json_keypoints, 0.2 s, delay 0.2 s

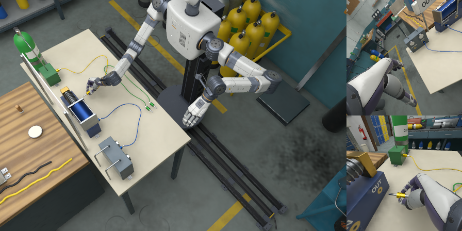R 679 -203 53, 64 0 -77, 0 -100 0, 5, tips 14 33 125, 17 61 126, 7 45 63, -10 43 56, -22 42 51. L 400 419 318, 0 0 -100, -100 0 0, 96, tips 15 12 123, 21 -106 124, 4 -106 125, -13 -107 122, -28 -104 102. Base. Camera 970 803 1567, -35 -32 -88, -75 65 6
{"right": {"points": [601.7, -203.2, 144.7, 678.7, -191.0, 52.7, 678.6, -215.5, 52.6], "thumb": [14.5, 33.4, 125.2], "index": [16.6, 60.6, 126.2], "middle": [6.7, 45.3, 62.7], "ring": [-10.0, 42.9, 55.7], "little": [-21.8, 41.7, 50.7]}, "left": {"points": [399.8, 419.4, 438.0, 341.8, 419.2, 318.0, 457.8, 419.4, 318.0], "thumb": [15.0, 12.0, 123.1], "index": [21.1, -105.7, 124.2], "middle": [4.0, -106.2, 125.3], "ring": [-12.5, -106.9, 121.5], "little": [-28.1, -104.4, 102.2]}, "base": [0.0, 0.0, 0.000]}

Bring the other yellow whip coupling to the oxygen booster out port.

{"right": {"points": [625.8, -206.5, 146.6, 702.8, -196.4, 54.6, 702.7, -216.4, 54.5], "thumb": [16.6, 50.3, 120.0], "index": [17.6, 45.0, 120.9], "ring": [-10.4, 42.5, 55.7], "little": [-21.1, 40.9, 51.4]}, "left": {"points": [400.3, 419.5, 437.8, 342.3, 419.4, 317.8, 458.3, 419.5, 317.7]}, "base": [0.0, 0.0, 0.001]}
